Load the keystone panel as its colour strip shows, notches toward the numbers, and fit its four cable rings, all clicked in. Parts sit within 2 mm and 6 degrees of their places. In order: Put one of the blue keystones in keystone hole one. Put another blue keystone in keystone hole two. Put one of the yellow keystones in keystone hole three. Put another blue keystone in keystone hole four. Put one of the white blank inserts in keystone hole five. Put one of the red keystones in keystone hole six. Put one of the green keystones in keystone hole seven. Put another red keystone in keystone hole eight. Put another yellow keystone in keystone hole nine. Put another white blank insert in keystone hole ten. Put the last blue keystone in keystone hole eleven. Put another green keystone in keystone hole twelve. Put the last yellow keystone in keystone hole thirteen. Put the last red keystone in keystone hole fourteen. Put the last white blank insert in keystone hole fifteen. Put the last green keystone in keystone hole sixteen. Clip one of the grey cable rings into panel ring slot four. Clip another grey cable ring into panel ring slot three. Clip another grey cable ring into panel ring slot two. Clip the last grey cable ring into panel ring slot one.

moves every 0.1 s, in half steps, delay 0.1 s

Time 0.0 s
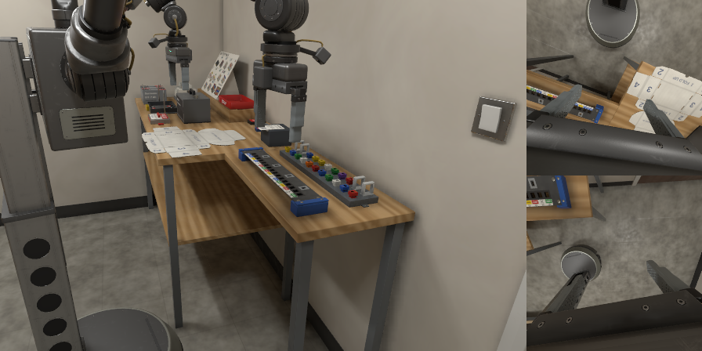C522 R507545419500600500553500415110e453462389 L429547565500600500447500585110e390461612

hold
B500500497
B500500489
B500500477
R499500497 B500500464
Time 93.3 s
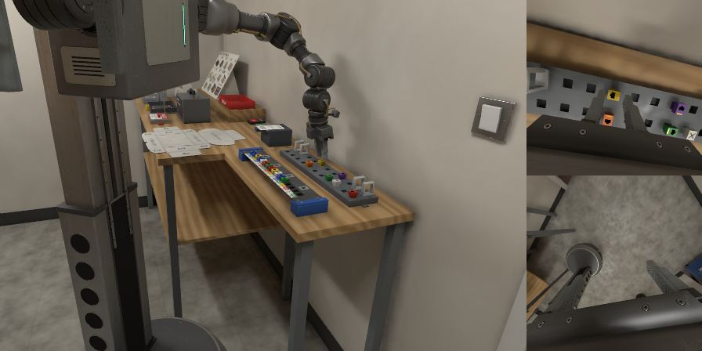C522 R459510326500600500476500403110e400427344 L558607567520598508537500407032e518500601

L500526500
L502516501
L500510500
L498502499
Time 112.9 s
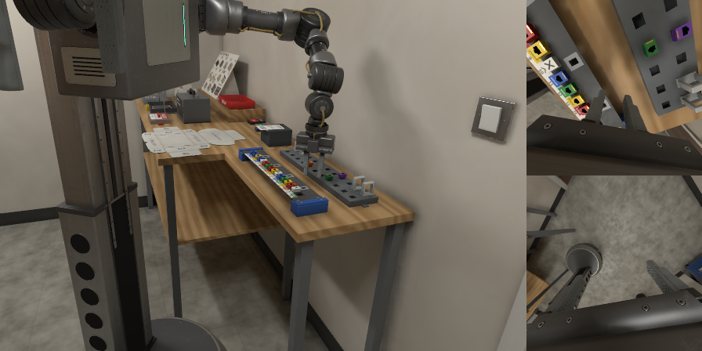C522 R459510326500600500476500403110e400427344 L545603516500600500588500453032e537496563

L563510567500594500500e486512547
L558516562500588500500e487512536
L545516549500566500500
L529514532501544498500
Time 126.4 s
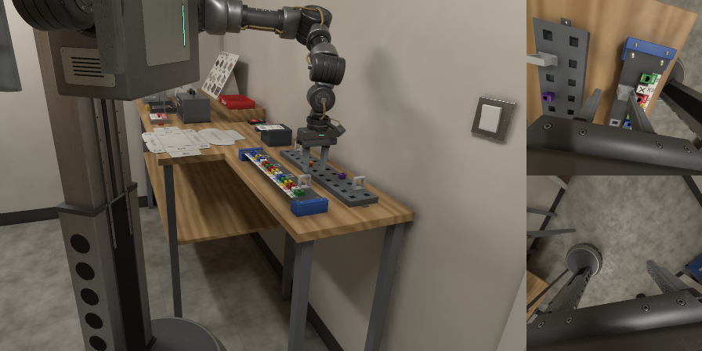C522 R459510326500600500476500403110e400427344 L545597506500600500407500463047e538494557

L609502527e501490489
L608504524
L599510522
L582518518
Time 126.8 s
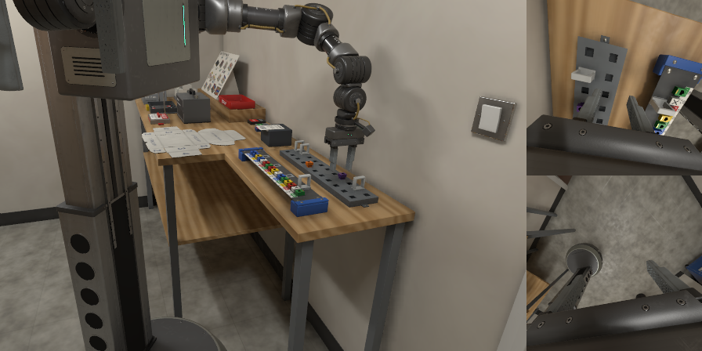C522 R459510326500600500476500403110e400427344 L568597511499600500407499463047e539494553

L558520513
L534516508
L516510503
hold
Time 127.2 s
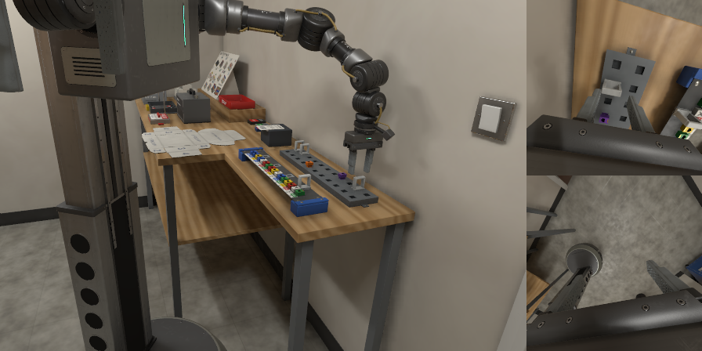C522 R459510326500600500476500403110e400427344 L578601514500600500407499463047e539498548

L500500500
hold
L500502500
L500520500
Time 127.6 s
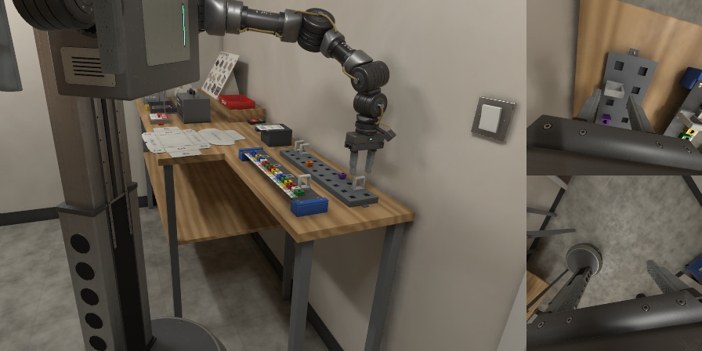C522 R459510326500600500476500403110e400427344 L579601514500600500407500463047e539498548

L500536500
L497538501
L500528500
hold
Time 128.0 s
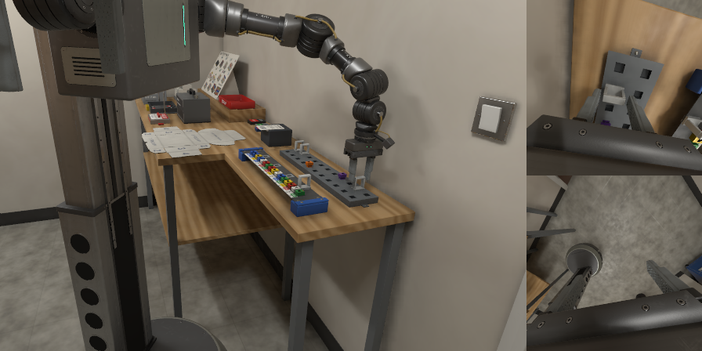C522 R459510326500600500476500403110e400427344 L579608514500600500407500463047e539503546

L500504500
hold
L499500502500500500480
hold
hold
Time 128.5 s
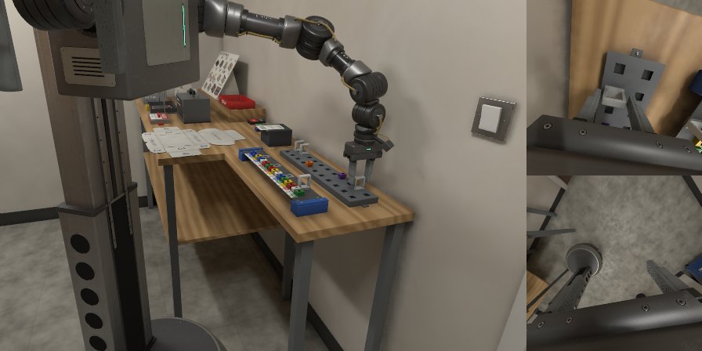C522 R459510326500600500476500403110e400427344 L579608514500600500407500463043e539503545

hold
hold
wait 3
L500474500
L497452501
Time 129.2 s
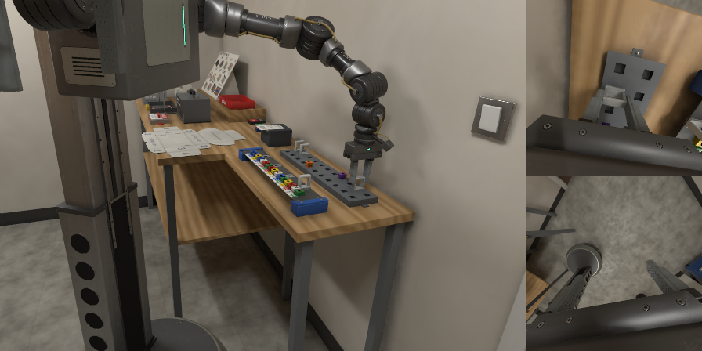C522 R459510326500600500476500403110e400427344 L578608514500600500407500463037e539502546

L492446503
L477460506
L456476512
L436492517
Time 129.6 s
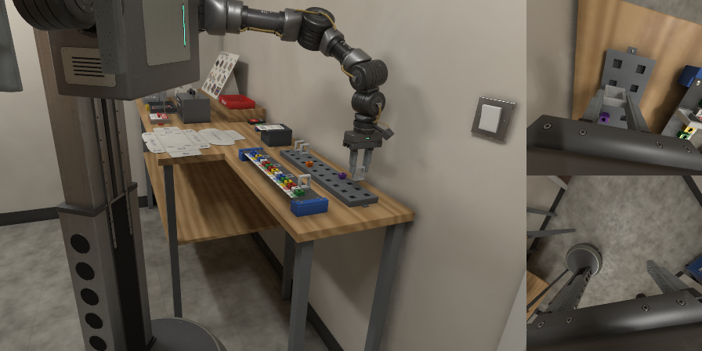C522 R459510326500600500476500403110e400427344 L576598515500600500407500463037e539495553

L412500524
L400500526
L392500529
L387500529e484496555
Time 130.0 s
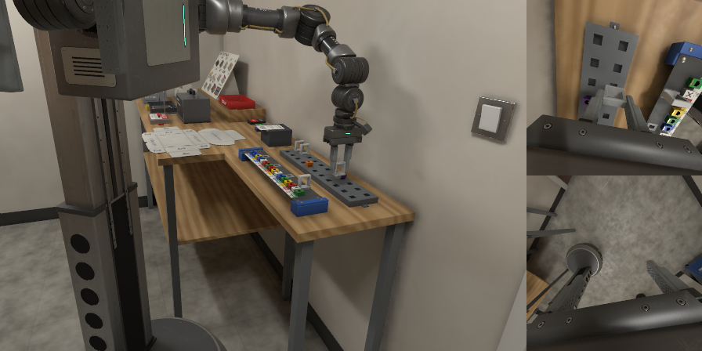C522 R459510326500600500476500403110e400427344 L557598519501600500407501463037e536494567

L388500527
L393502527
L404506526
L423506520
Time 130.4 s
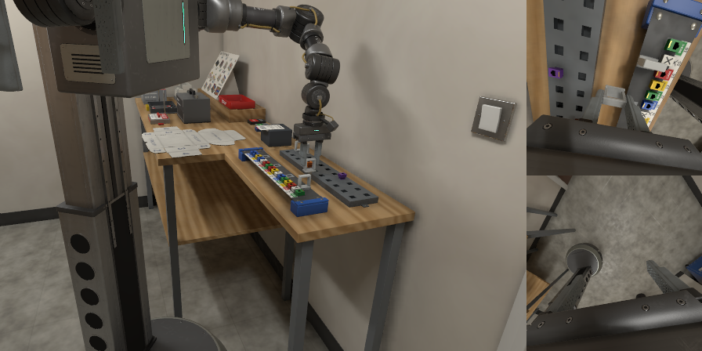C522 R459511326500600500476500403110e400426343 L535598525501600500407500463037e533495576

L446506514
L467506508
L485510504
L495514502
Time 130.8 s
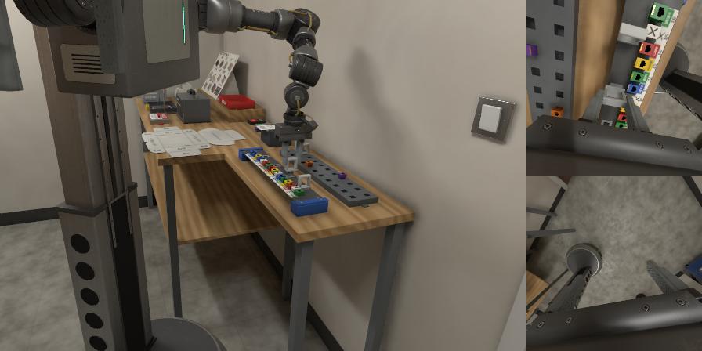C522 R459510327500600500476500403110e400426344 L525600528500600500407500463037e532497578

L500516500
L500516500
hold
L500504500
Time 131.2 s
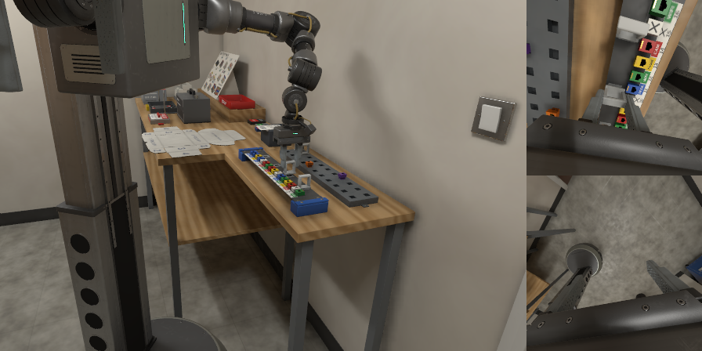C522 R459510326500600500476500403110e400426344 L524603528500600500407500463037e531499578

hold
L500500500
L500502500
L500510500
L500518500
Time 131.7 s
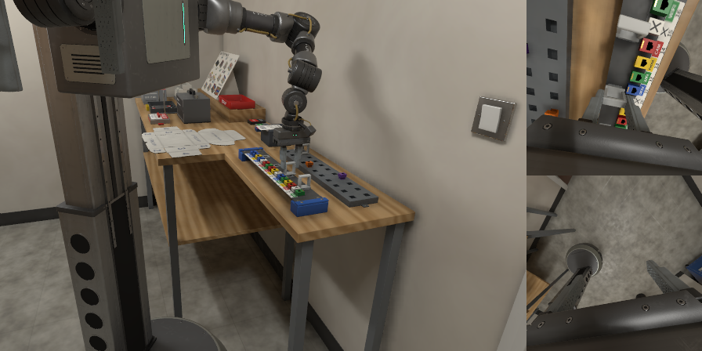C522 R459510326500600500476500403110e400426344 L524603528500600500407500463037e531500578

L500524500
L500528500
L500516500
L500502500
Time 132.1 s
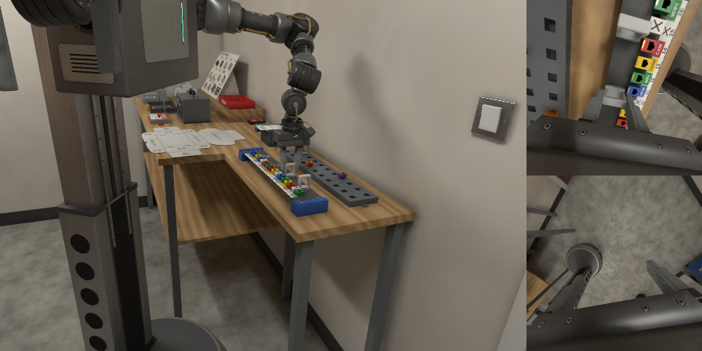C522 R458510326500600500476500403110e400426343 L524604528501600500407501463037e531501578

L500498500
L498496499
hold
hold
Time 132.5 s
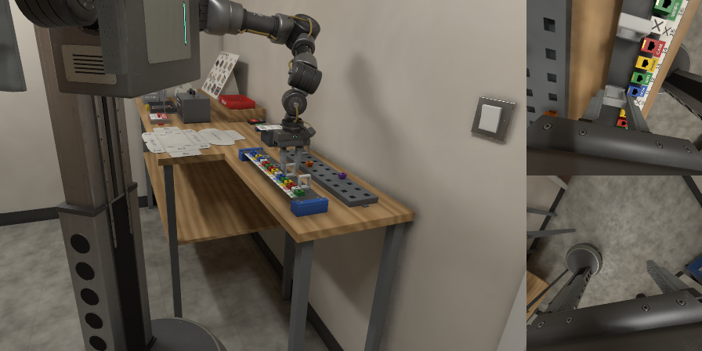C522 R459510326500600500476500403110e400426344 L524604528500600500407500463037e531501578

L498498499500500500510
L498500499
L498498499
L500492500
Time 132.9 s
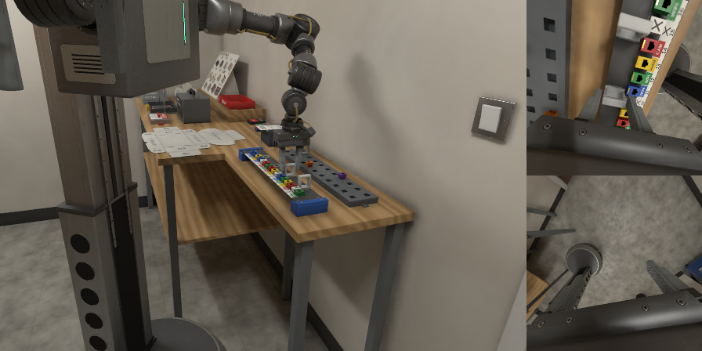C522 R459510326500600500476500403110e400426344 L524604528500600500407500463047e531501578

L500476500
L501462503
L505464513
L508474529
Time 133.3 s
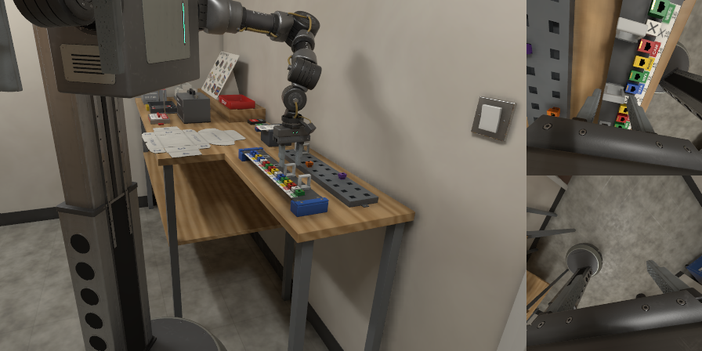C522 R459510326500600500476500403110e400426344 L525599528500600500407500463047e531496580

L516488557
L522496582e461482574
L526500600
L532500607
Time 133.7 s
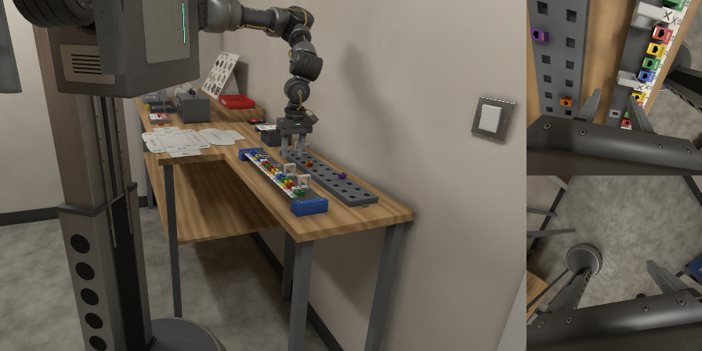C522 R459510326500600500476500403110e400426344 L528596541500600500407500463047e523493594

L530502611
L533500610
L531500609
L531500609
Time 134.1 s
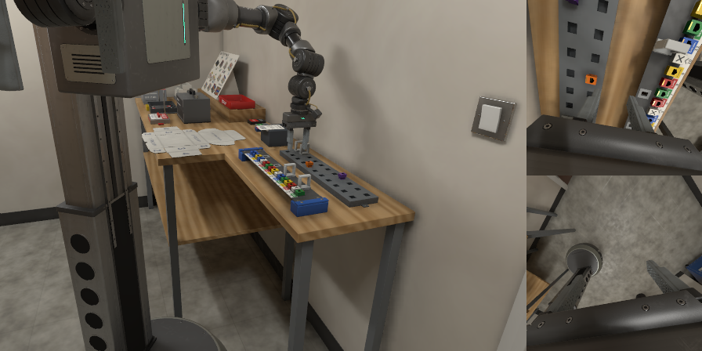C522 R459510326500600500476500403110e400426344 L535597564500600500407500463047e510492610

L530502611
L533504610
L529512604
L526518591
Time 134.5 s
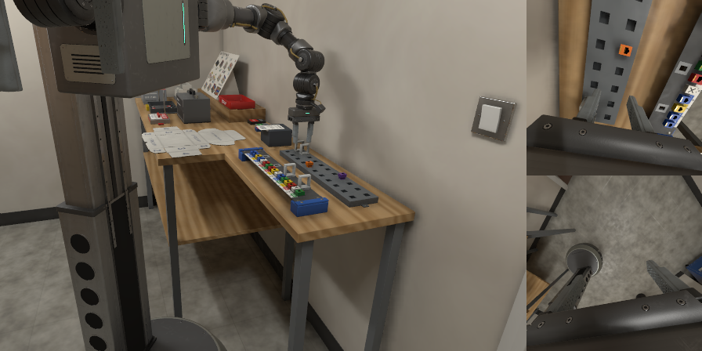C522 R459510326500600500476500403110e400426344 L541597587500600500407500463047e501492617

L520520568
L515514543
L506508519
hold
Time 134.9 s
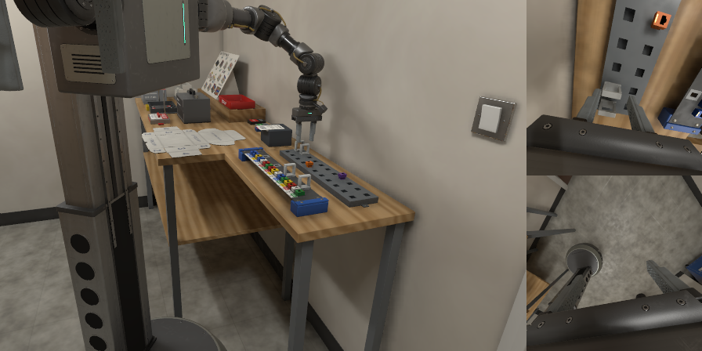C522 R459510327500600500476500403110e400426344 L545601599500600500407500463047e500493618

hold
hold
L500518500
L500536500
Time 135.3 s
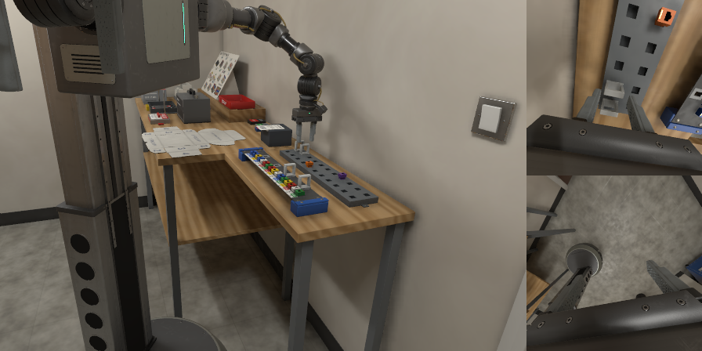C522 R459510326500600500476500403110e400426344 L545601599500600500407500463047e501494618

L500540500
L501528498
L498514499
L498504499
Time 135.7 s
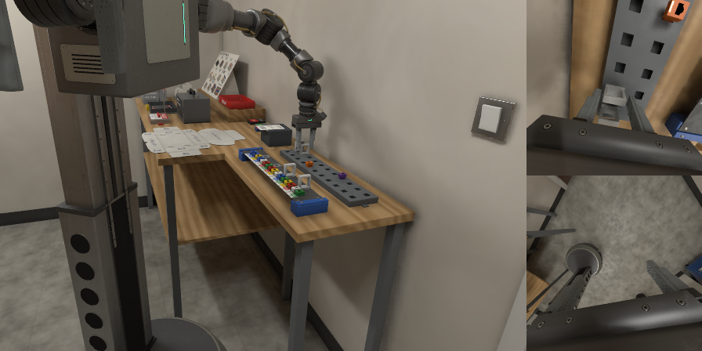C522 R459510326500600500476500403110e400426344 L545608599500600500407500463047e503497616

hold
L500500500500500500480
hold
hold
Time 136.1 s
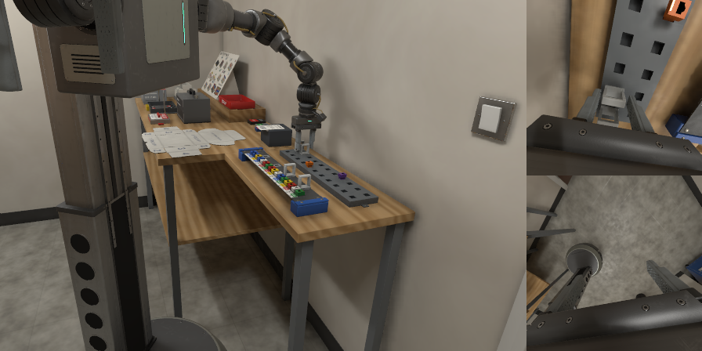C522 R459510326500600500476500403110e400426344 L545608599500600500407500463043e503497616

hold
hold
hold
L500474500
L498450499
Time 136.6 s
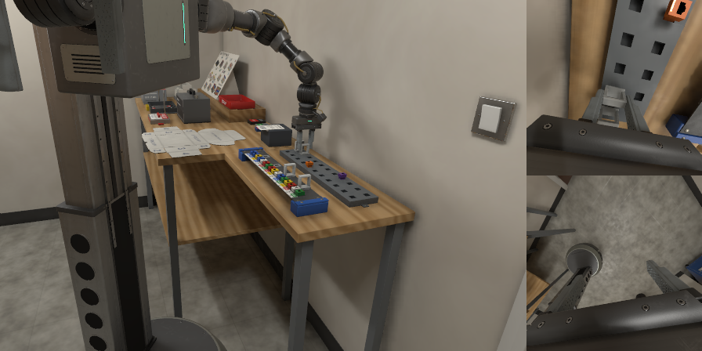C522 R459510326500600500476500403110e400426344 L545608599500600500407500463037e502496616

L495448491
L487460480
L474478463
L465490445
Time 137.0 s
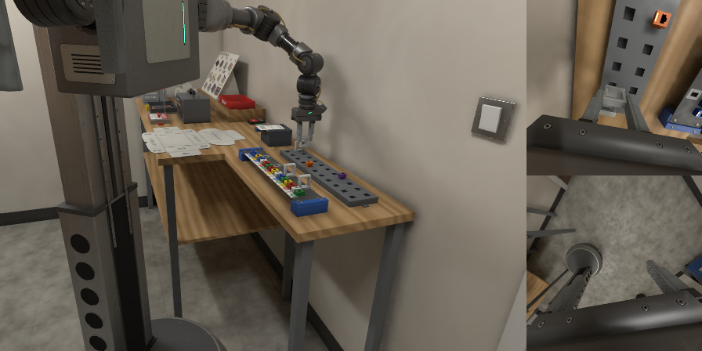C522 R459510326500600500476500403110e400426344 L543598597501600500407501463037e499492619

L454500426
L444500410
L438500405e525502481
L439500403
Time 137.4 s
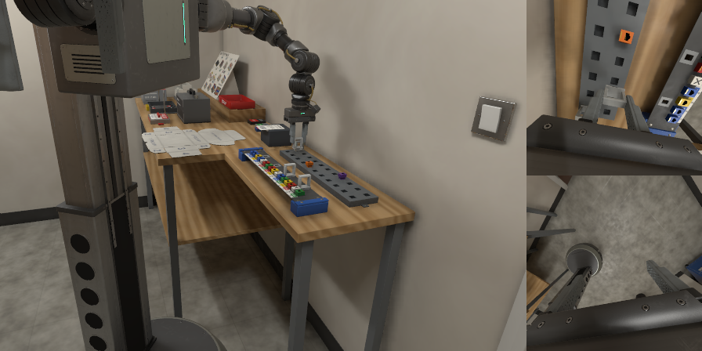C522 R459510327500600500476500403110e400426344 L533598581500600500407501463037e501493617

L440500404
L440502408
L447504418
L456506431
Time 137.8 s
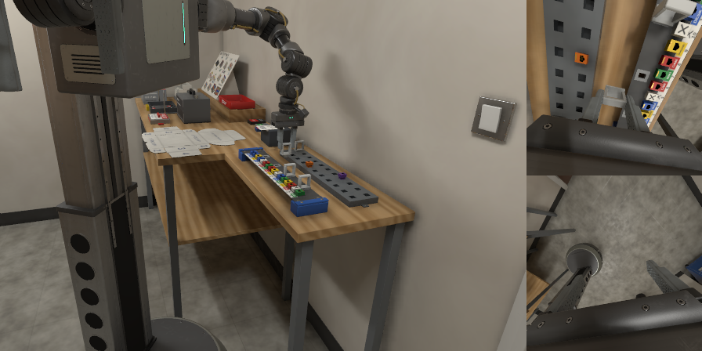C522 R459510326500600500476500403110e400426344 L520598561500600500407501463037e510496610

L469506454
L483506471
L493510488
L497514496
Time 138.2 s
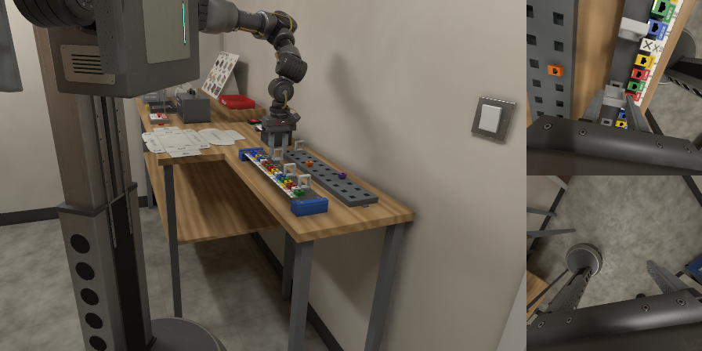C522 R459510326500600500476500403110e400426344 L515600552500600500407500463037e515499604

L500516500
L499516502e504504493
L499510502
hold
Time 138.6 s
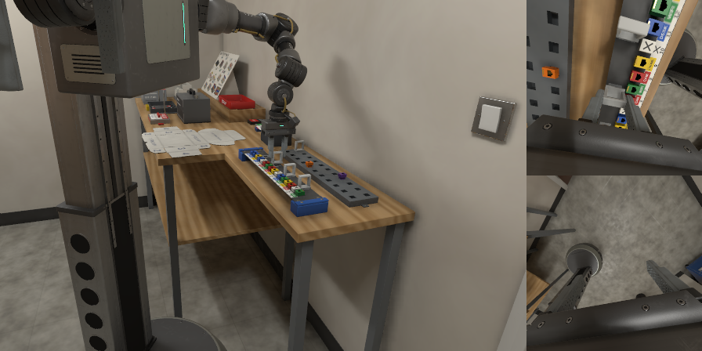C522 R459510327500600500476500403110e400426344 L515603552500600500407500463037e516500603

hold
hold
L500510500
L500520500
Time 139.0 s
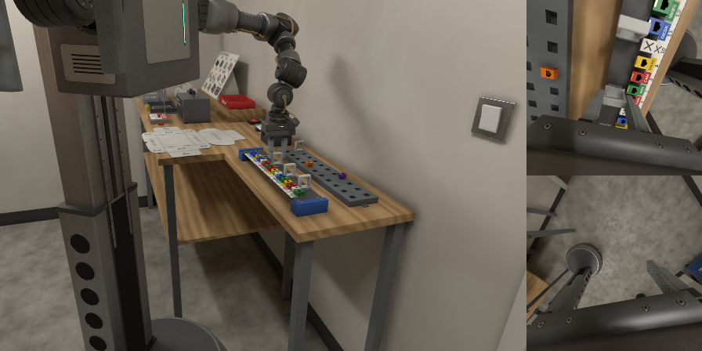C522 R459510326500600500476500403110e400426344 L515604552500600500407500463037e516500603

L500526500
L498526499
L498514499
L498500499
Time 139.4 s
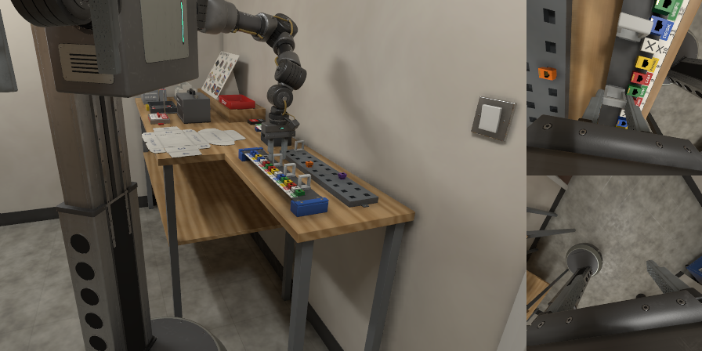C522 R458511326500600500476500403110e400426343 L515604552501600500407501463037e515501603

L498498499
hold
hold
hold
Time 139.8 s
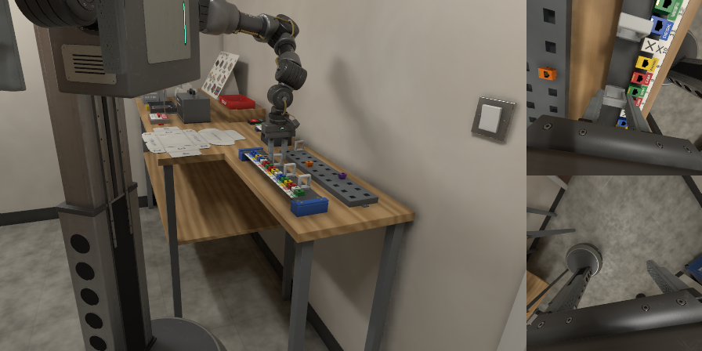C522 R459510326500600500476500403110e400426344 L515604552501600500407501463037e515501603

L498498499499500502510
L498500499
L498498499
L500492500
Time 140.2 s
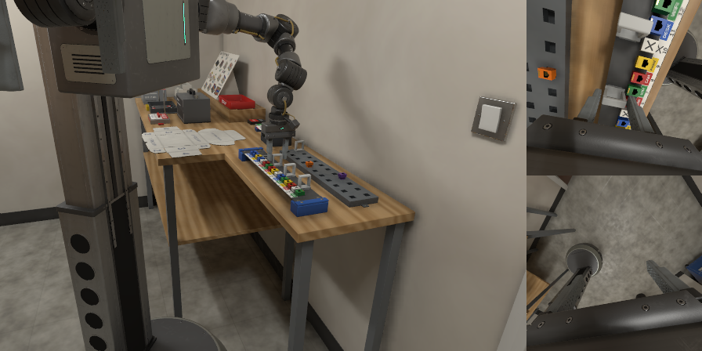C522 R459510326500600500476500403110e400426344 L515605552500600500407500463047e515501603

L500474500
L501462503
L505464513
L513474529
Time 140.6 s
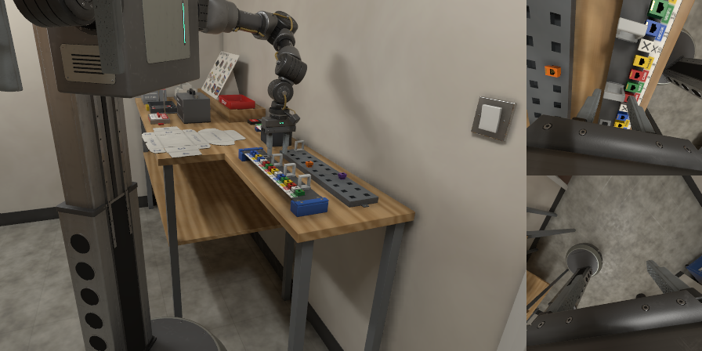C522 R459510326500600500476500403110e400426344 L515598553500600500407500463047e514497605

L524488554
L534496579
L542500596
L545500603e441486547
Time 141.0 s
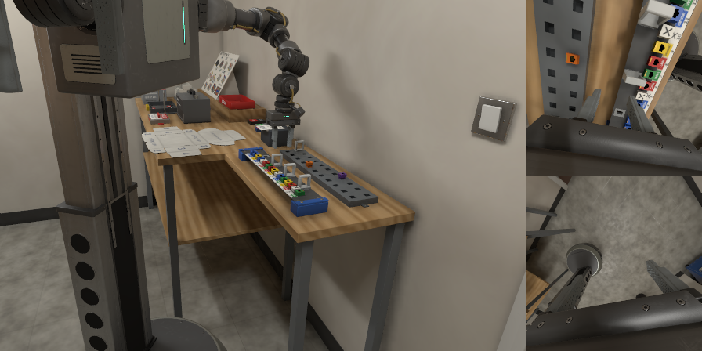C522 R459510326500600500476500403110e400426344 L522596568500600500407500463047e503494616

L547500604e451486536
L547500604e456490530
L547502604e464496523
L545506603e478500514
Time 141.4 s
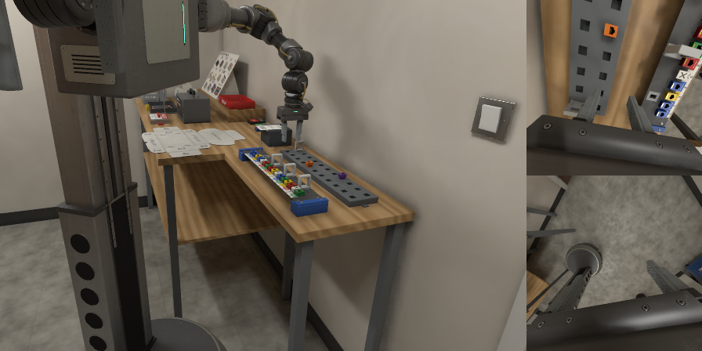C522 R459510326500600500476500403110e400426344 L531597589499600499407499463047e494492622

L544512600e490500506
L540518591
L532518567
L518514540
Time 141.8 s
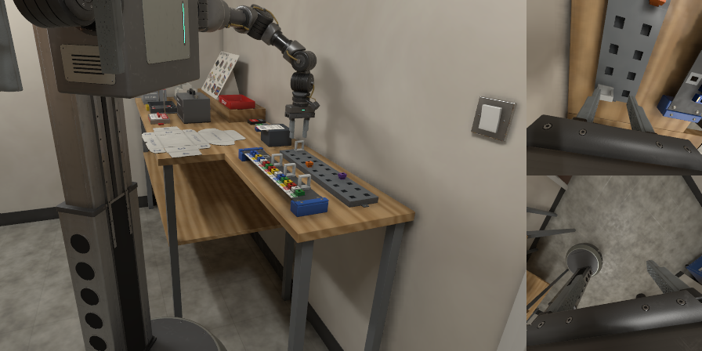C522 R459510327500600500476500403110e400426344 L539600608499600499407499463047e493493622

L509508518
hold
hold
hold
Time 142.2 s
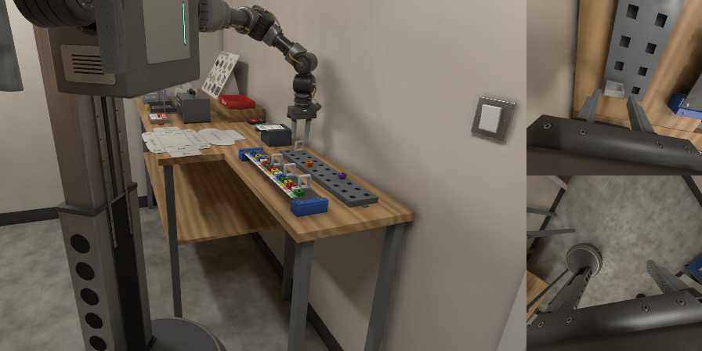C522 R459510326500600500476500403110e400426344 L540601610500600500407500463047e494493622

L500520500
L500538500
L500538500
L500526500
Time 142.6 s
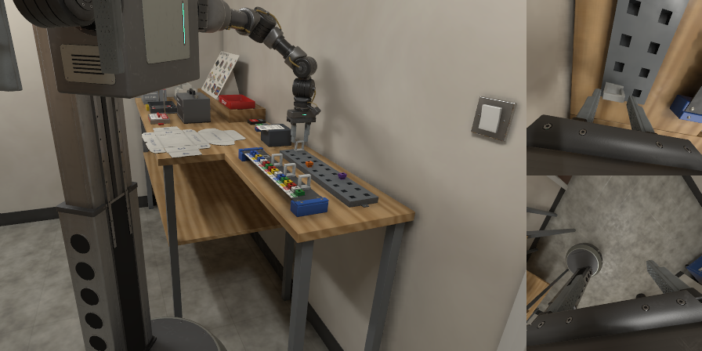C522 R459510326500600500476500403110e400426344 L540607610500600500407500463047e496495621

L500514500
hold
hold
L500500500500500500480
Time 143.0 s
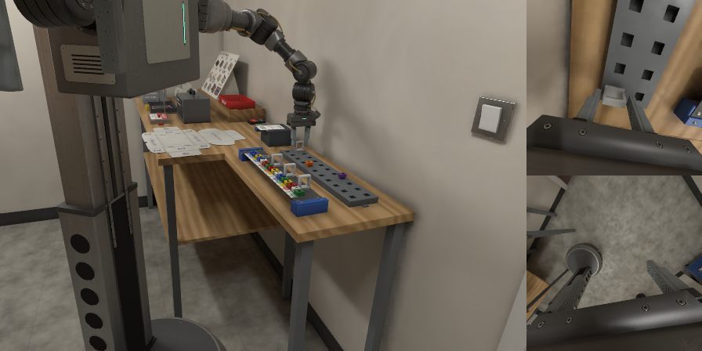C522 R459510326500600500476500403110e400426344 L540608610500600500407500463047e497496620

L500500500
hold
hold
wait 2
L500474500
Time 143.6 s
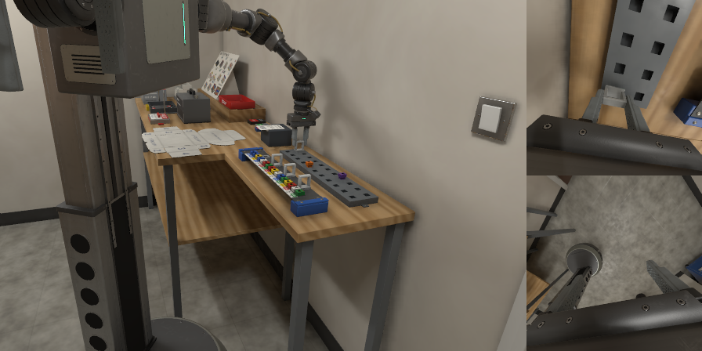C522 R459510326500600500476500403110e400426344 L540608610500600500407500463037e497496620

L498452499
L491448491
L478460480
L460476463
